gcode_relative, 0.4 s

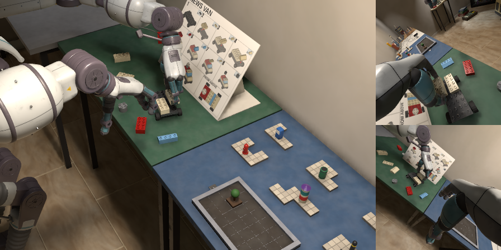R 342 -531 246, 0 0 -100, 100 0 0, 119, tips 21 -14 152, 30 130 154, 6 130 155. L 632 -374 85, 0 1 -100, 38 93 1, 37, tips 22 -19 153, 22 -96 155, 9 -56 79. Camera -181 -1359 1103, 50 55 -67, 75 -66 2

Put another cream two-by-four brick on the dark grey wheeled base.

T1 G91 G1 X0.0 Y0.1 Z0.0
T2 G91 G1 X-4.9 Y-2.4 Z-15.2 A0.0 B1.0 C-0.5 S22.2
